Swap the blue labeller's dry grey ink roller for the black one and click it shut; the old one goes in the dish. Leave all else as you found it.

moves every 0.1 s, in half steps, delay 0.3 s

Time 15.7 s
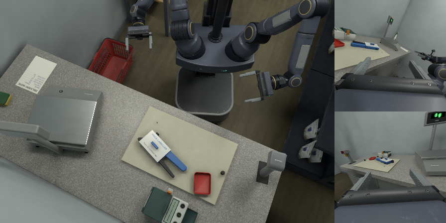C569 R457786445506507400400502495110e502734542 L581778384402507483482469593110e646716447

hold
B502500494
B508499480
B516498462
B523497448
B526497439
R500500498 B526497439
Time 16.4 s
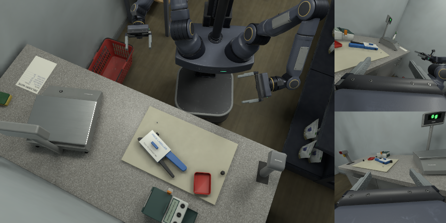C569 R454786448500507400400502500110e504734542 L575777381401507489487469594110e642716439

B523497445
B517498460
B510499477
hold
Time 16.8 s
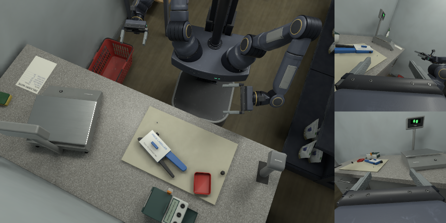C569 R445786457481507402402502519110e512734541 L551778368401507508505469595110e630716416

hold
hold
hold
hold
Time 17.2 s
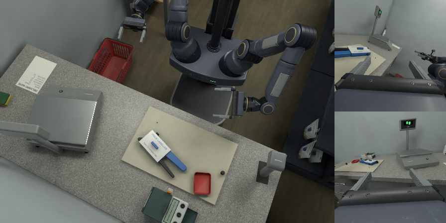C569 R444786459479507403402502521110e513734540 L548778368401507510508469595110e626716411

hold
hold
R505502478506494501460 L495502495498494498460
R512506454513490501460 L487506487493488497460
R518508426519484502460 L479512480489482496460
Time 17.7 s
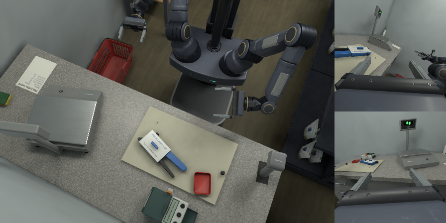C569 R444786459479507402402502521110e513734540 L548778368401507510507469595110e626716411

R522510409523478503500 L474514475488478494500
R524512398526474504460 L469516470488474494500
R524512398526474504460 L464516469488474494460
R526512396524474505466 L461520466488472492460
